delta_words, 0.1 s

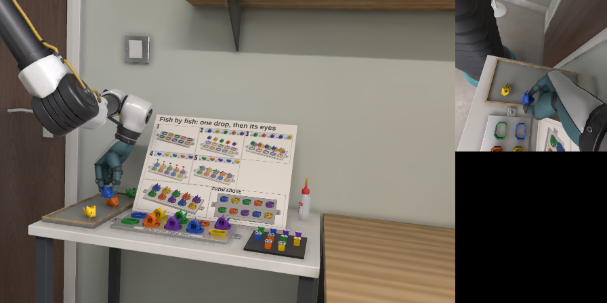R -296 268 1077, 18 90 -40, -81 37 46, 11, tips 15 29 124, 15 64 126, 7 45 63, -10 42 56, -22 42 51. Base. Camera 336, 1 13 99, 100 -6 0

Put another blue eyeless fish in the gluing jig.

R right 8 up 1 near 3 tipnear 4 cw 14 tipright 6 close 11t501513497i502487497m500500500r499500500l501499500 B500500500
